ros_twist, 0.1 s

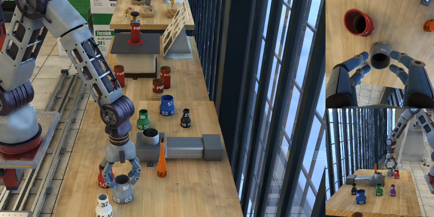R 705 -227 81, 1 0 -100, 97 26 1, 48, tips 18 -32 146, 18 32 146, -18 32 146, -18 -32 146. Camera 831 -1172 896, 0 86 -50, 100 1 1

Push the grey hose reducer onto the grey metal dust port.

twist: {linear: {x: -0.004, y: -0.002, z: -0.040}, angular: {x: 0.00, y: 0.00, z: 0.00}}
gripper: {position: 0.049}
thumb: {thumb_x: 0.000, thumb_y: 0.000, thumb_z: 0.000}
index: {index_x: 0.000, index_y: 0.000, index_z: 0.000}
middle: {middle_x: 0.000, middle_y: 0.000, middle_z: 0.000}
ring: {ring_x: 0.000, ring_y: 0.000, ring_z: 0.000}
